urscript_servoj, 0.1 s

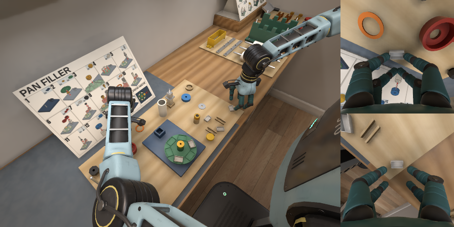R joints 83 80 -112 133 -112 70 -83, 321 -280 53, 0 0 -100, 77 -64 0, 40, tips 19 -28 131, 19 28 131, -19 28 131, -19 -28 131. L joints 56 15 -61 62 -142 84 163, 606 149 30, 22 16 -96, -56 83 1, 26, tips 18 20 131, 19 -22 131, -19 -6 131, -19 7 131. Torso joints 718. Base. Camera 204 262 608, 43 -43 -79, -74 -67 -3
servoj([1.4463, 1.3920, -1.9506, 2.3174, -1.9466, 1.2278, -1.4506]) # right
rq_move(163) # right
set_thumb([0.019, -0.028, 0.131]) # right
set_index([0.019, 0.028, 0.131]) # right
set_middle([-0.019, 0.028, 0.131]) # right
set_ring([-0.019, -0.028, 0.131]) # right
servoj([0.9792, 0.2697, -1.0731, 1.0743, -2.4803, 1.4681, 2.8444]) # left
rq_move(195) # left
set_thumb([0.018, 0.020, 0.131]) # left
set_index([0.019, -0.022, 0.131]) # left
set_middle([-0.019, -0.006, 0.131]) # left
set_ring([-0.019, 0.007, 0.131]) # left
set_torso([0.718])
set_base([0.000, 0.000, 0.0000])

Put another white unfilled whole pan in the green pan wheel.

set_thumb([0.019, -0.029, 0.131]) # right
set_middle([-0.019, 0.029, 0.131]) # right
set_ring([-0.019, -0.029, 0.131]) # right
servoj([0.9796, 0.2688, -1.0735, 1.0726, -2.4806, 1.4682, 2.8442]) # left
rq_move(229) # left
set_thumb([0.018, 0.017, 0.130]) # left
set_index([0.019, -0.016, 0.129]) # left
set_middle([-0.019, 0.000, 0.128]) # left
set_ring([-0.019, 0.001, 0.128]) # left
set_base([0.000, 0.000, -0.0002])
